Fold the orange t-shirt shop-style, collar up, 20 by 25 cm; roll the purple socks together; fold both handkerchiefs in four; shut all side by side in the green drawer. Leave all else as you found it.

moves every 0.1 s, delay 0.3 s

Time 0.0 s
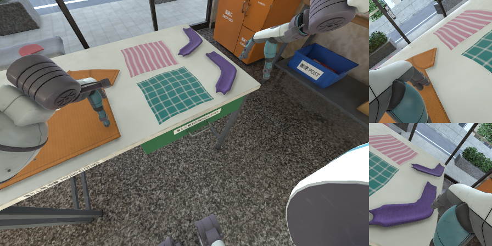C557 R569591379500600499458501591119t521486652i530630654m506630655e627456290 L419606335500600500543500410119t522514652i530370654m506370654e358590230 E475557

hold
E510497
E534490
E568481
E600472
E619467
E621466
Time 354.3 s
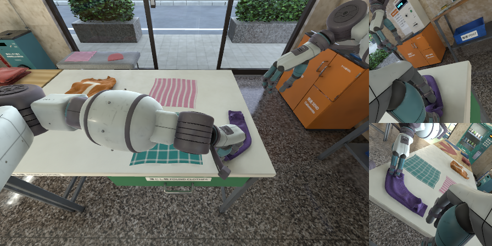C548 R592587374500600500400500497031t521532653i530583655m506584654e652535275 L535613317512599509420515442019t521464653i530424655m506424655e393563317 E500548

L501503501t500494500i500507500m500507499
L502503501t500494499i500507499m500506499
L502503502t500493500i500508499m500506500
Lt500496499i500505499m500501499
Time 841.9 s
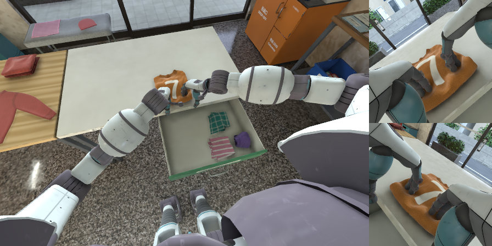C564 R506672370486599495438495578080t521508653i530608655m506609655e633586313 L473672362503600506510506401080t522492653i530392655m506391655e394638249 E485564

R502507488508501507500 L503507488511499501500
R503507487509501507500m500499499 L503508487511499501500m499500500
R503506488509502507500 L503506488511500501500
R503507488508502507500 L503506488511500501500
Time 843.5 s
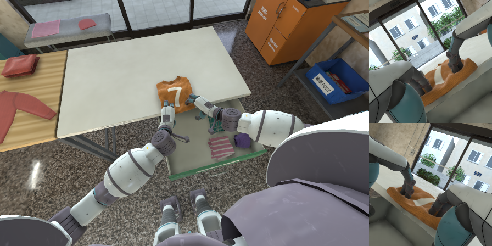C564 R509678357461587529449453572080t521508653i530608655m506608654e642606277 L477678348499588548510547413080t522492653i530392655m506392654e395645220 E485564

R499500501t500503500i500497500m500497500 L500500501t500495500i500503499m500504500
R498499501499500500500t500507500i500493500m500493500 L500499502t500492500i500506500m500507500
R498499502t500510500i500490500m500490500 L500498503499500500500t500489500i500509500m500510500
R498499502t500511500i500489500m500489500 L500499503t500489500i500511500m500511500
R498499503t500511500i500489500m500488499 L500499503t500489500i500511500m500512500
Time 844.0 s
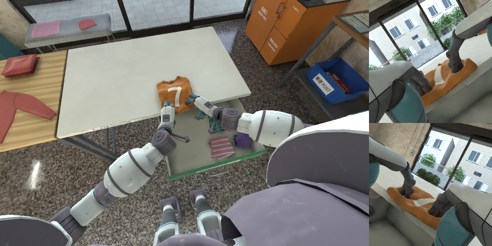C564 R509678357461587529449453572077t521509653i530607655m506607655e642606277 L477678349499588548510547413076t522490653i530393654m506393654e395645220 E485564

Rt500510500i500489500m500487499 L500499503t500491500i500512500m500512500
R499500502499500499500t500509500i500489500m500487499 L500499503499500500500t500492500i500512500m500512500
R499500503t500509500i500488500m500501500 L500500503t500492500i500512500m500513500
R499500503t500509500i500494500 L500501503t500492500i500505500m500499500
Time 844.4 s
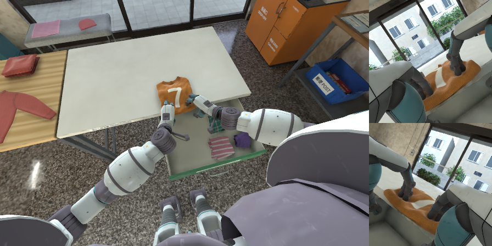C564 R508677358461587529449453572053t522522653i530594655m506596655e642605278 L477677350499588547510547412052t522477653i530405655m506404655e395645222 E485564

R499501503t500503500i500495500 L500501503t499493500i500506500
R498500503t500503500 L500501502498500500500t499498500i500505499
R498499504499500499500t500501499i500496499m500498500 L499500503t500498500i500505500m500498500
R498499504t501512497i500490497m500494499 L499500504t501491498i500509498m500506499
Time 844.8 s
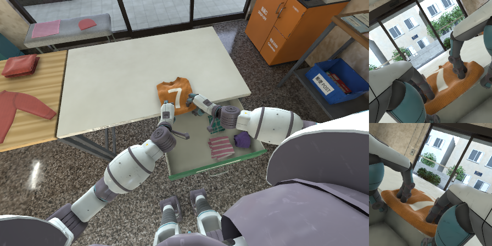C564 R508676359461588528449454573036t522532653i530584655m506594654e642605280 L477676351499588547510547412034t522468653i530414655m506411655e396645223 E485564

R498499503t500502500i500498500m500497500 L499500504t502479494i500516496m500510498
R498499503499500500500m500496501e500496508 L500500503t503470490i500521493m500513497
R499499502m500494501 L500500503499500499500t502477491m500510497
R499499503m500491500 L500500503t501488496i499513496m500506499
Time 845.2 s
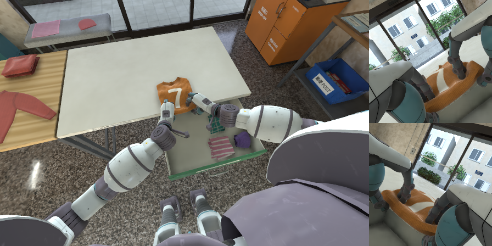C564 R507676360462588527448455573026t522538652i530578654m506591654e641604282 L477675352499589546510546412025t522461652i530419655m506412654e396645224 E485564

R498499503m500494500 L499500503499500500500t500494498i499511497m500503500
R498499503499500499500m500494500 L499500503t500499500i499508498m500501501
R498499502t501510498i500492498m500497499 L499500503499500500500t500501501i500506499
Rt501519495i499486496m500494497 Lt499503502i500504500m500500501
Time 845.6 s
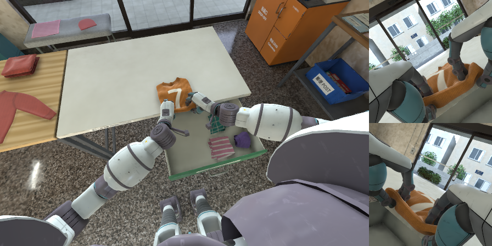C564 R506675361462588527448455573026t522535653i530580655m506585655e641603284 L477674353499589545510545411005t523448649i530425653m506421652e396645225 E485564

Rt501516496i499489497m500496498 L500501502t499504502i500502500m500499501
Rt500505499i500496499m500498499 L500501501t499503501
Rt500499501i500498500
R500501501t500498501i500499500m500500501 Lt500502500
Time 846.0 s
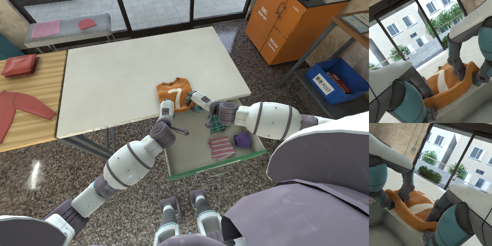C564 R506674361463589526448456574010t522546651i530572653m506580653e641603285 L476674354499589545510544411009t522453651i529427654m505421653e396644226 E485564

R500501501t499498501 Lt500502501i500500501
Rt499498500i500499500
Rt499498500 Lt500501501
hold
Ri500500501
Rt500499500 Lm500500501
R500500500t501507498i500495498m500497499 Lt501492498i500505498m500503500
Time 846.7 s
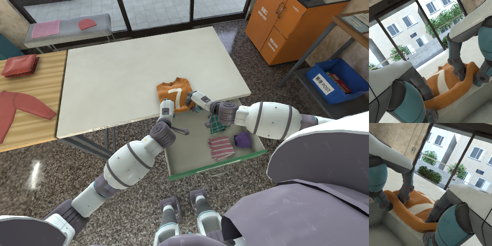C564 R506674361463589526448456574014t522542652i530573654m506580654e641603286 L476674354499589545510545411014t522458653i529427655m505420654e396645226 E485564

R500499500t502518494i500488495m500494498 L500500500t502481494i500512495m501507498
R500498501t503529489i500482492m500490496 L500498500t503471488i500519492m501510496
R500497501i499483493 L500498500t503473488i500519492m501509496
R500498500t502524490 L500498501
Rt502524490i499482493
Rt503525490i500481492m500494498 L500500500i498520492
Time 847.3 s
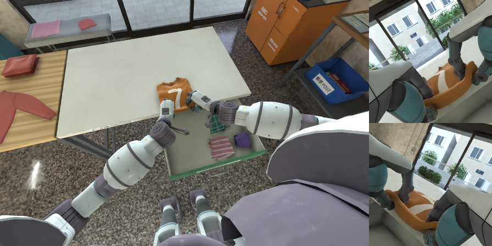C564 R506674361463589526448456574006t523547651i530571653m506576653e641602286 L476674354499589545510545411004t522451651i530428654m506425653e396644226 E485564

Ri500480492 Lm500507497
Lt502475489m500507498
Rt503525490i500479492m501493498
hold
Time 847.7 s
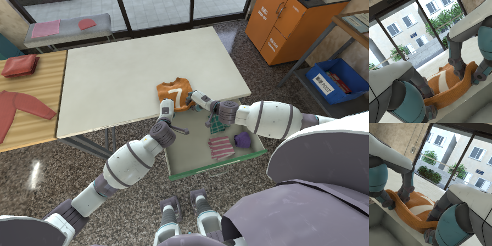C564 R506673361463589526448457574005t522548651i529572654m506574652e641602286 L476673354499589545510544411003t523451651i530428654m506425653e396644226 E485564

Rt503526489 Lt503474489i500521492m500507497
Ri501478491m500493497
hold
Li501522491m500507497
Ri498478491
R500500500
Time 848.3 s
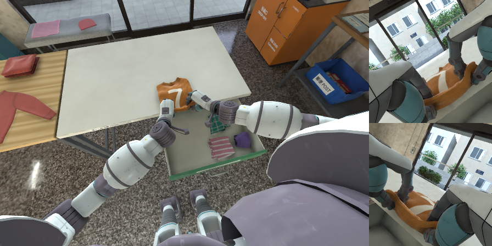C564 R506673361463589526448457574004t523548651i529572654m506574653e641602286 L476673354499589545510545411003t522451651i528428654m506426653e396644226 E485564

hold
Rt502527489 Lt503473488
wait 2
Ri500477491m500492497
Rt503527488
hold
Rt502528488
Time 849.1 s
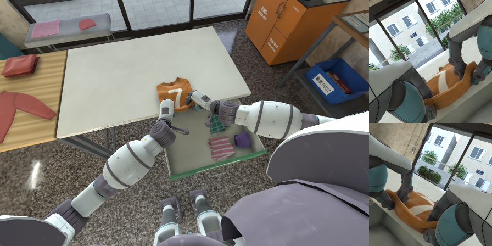C564 R506673361463589526448457574004t523548652i529572655m506574653e641602286 L476673354499589545510545411003t522451651i528429654m505426653e396644226 E485564

R501502496 L501501497
R504505487 L504505486499500500500e499500493
R507510476499499499500m501491497 L507510475498500500500e499501485
R510518467497499498500 L510518466497500500500m501508497e502503478
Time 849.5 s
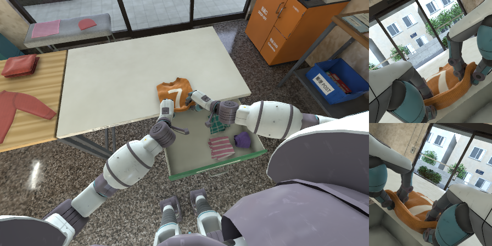C564 R506673361463589526448456574004t524548652i532571655m505573653e641602286 L476673354499589545510545411003t522451651i528429654m505426653e396644226 E485564

R511528463496500497500 L512527462495500500500e504504474
R510535464496499497500t502529487i497477490 L511534464494500500500e505503475
R510538465495499496500 L511537465493501499500e505502478
R510540464493499495500 L511540464492501499500e505503479
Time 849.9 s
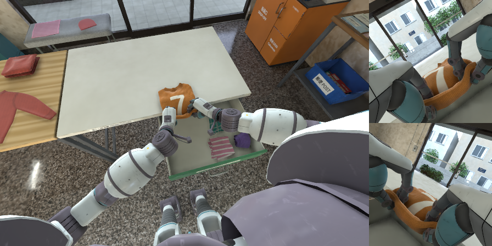C564 R509679350464590524447460574003t524548652i532571655m506572653e644601281 L480679343499591541510541409003t522451651i528429654m506427653e396645221 E485564

R510537462493499494500m500492496 L511537462492500499500e506502480
R511532459492498493500i494478491 L511532460490500499500e505501481
R511526457491498493500 L512526457488501499500e504500483
R510520458491498493500t501530487 L512520458488501499500e503501485
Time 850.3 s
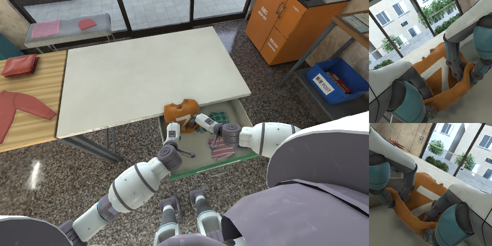C564 R514695334470594516444469577003t525547652i535570655m506572654e644604274 L485695326501595532510532406003t522451651i528429654m506427653e398646210 E485564

R509514462491498493500i497477490 L511513463489500499500e503500488
R508509469492498493500m501492497 L508509470490500500500
R506505479494499495500 L506505478492500500500
R503503488 L503503488
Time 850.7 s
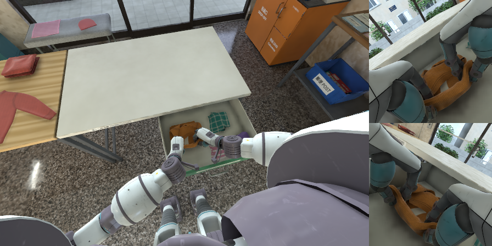C564 R518705316479598504439484578003t523547652i531570655m506572653e646603272 L490705308502599517509516402003t522451652i528429654m506427653e400647202 E485564

Rt503531487i498477490
hold
hold
hold
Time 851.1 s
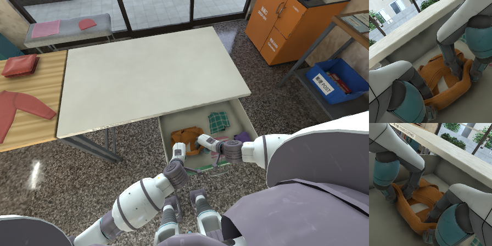C564 R521707308484599497438492578003t523547653i531570655m506571653e646602273 L492708300503600508510508401003t522451652i528429654m506427653e401647199 E485564

Rt501532486
hold
Rm500492496
hold
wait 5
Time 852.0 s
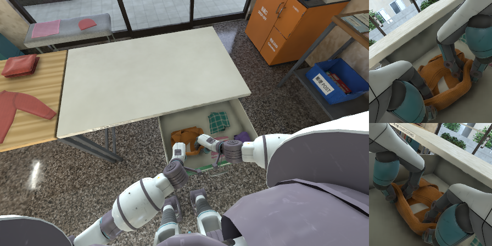C564 R521707308484599497438493578003t524546653i535569655m506571653e646602273 L492708300503600508510508401003t522451652i528429654m506427653e401647199 E485564

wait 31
R499495505 L499495505
R497489510501500500500 L498490510501500500500
R496484514501500501500 L496485514502500500500
R496482517502500502500 L495482516502500500500e495499512
R495479519502500502500 L494479519502500500500
R495479520502500501500 L495479520503500500500
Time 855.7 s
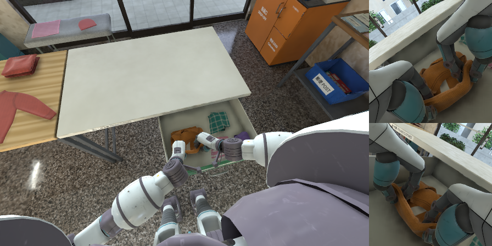C564 R520704311484599498438492578003t524546653i535569655m506571653e646601274 L491705303503600509510509401003t522451652i528429654m506427653e401647200 E485564

R495479521502500501500 L495479521503500501500
R495480521502500502500 L494479521503500501500
R494480522503500502500e500493511 L493480522503500500500
R494482523503501502500e499494512 L494482523503500500500
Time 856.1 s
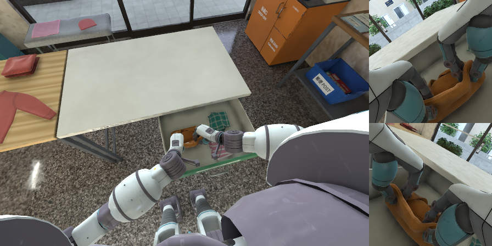C564 R518696319482598501439488578003t524546653i535569655m506571653e647598278 L489696311503599513510513401003t522451652i528429654m506427653e399647205 E485564

R494483524502501502500e498495511 L494483524503500500500e496499518
R494483524502500502500 L493483525503500500500e496498518
R494484525503500502500 L493484525503500500500e497498517
R494485525503500502500 L493486524503500501500e498498516
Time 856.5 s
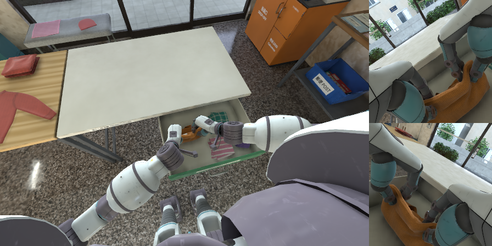C564 R515687329479598504440484578003t524547653i535569655m506571653e647595282 L486688321502598517510517402003t522451652i528429654m506427653e398647211 E485564

R493489524502500502500 L494489523503500501500e498499515
R494491523502500502500 L494492523503500500500
R495495518502500502500 L495496518502500500500
R497496514 L496495514502500500500
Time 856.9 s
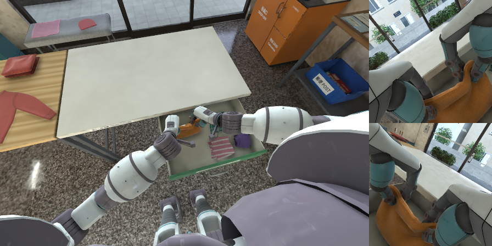C564 R512681340476597508440479578003t524547653i535569655m506571653e646594287 L483681332501598522510521403003t522451652i528429654m506427653e397646219 E485564

R498498507 L498497507
R499499502
hold
hold
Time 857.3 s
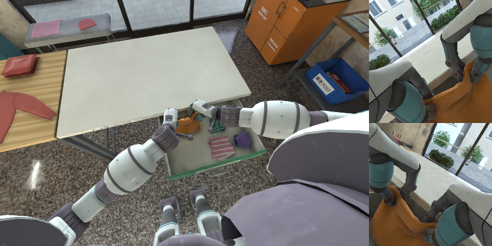C564 R510679347474596510441477577003t524547653i535569655m506571653e644594289 L481679339501597524510524403003t522451652i528429654m506427653e397645223 E485564

hold
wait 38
R499501504503501502500 L499502504504500500500
R498502508506501504500 L498503508507500501500
R498503509507501505500 L497504508508499501500
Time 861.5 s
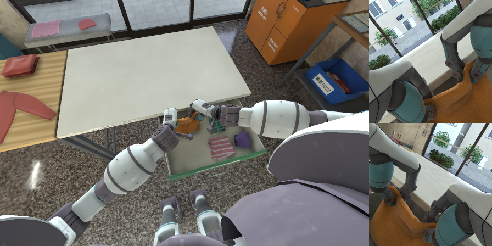C564 R510679347474596510441477577003t524547653i535569655m506572653e644594290 L481679339501597525510524403003t522451652i528429654m506427653e397645224 E485564

R499503509506501505500 L498502508508499501500
R500502505504501503500 L499501505505500500500
hold
hold
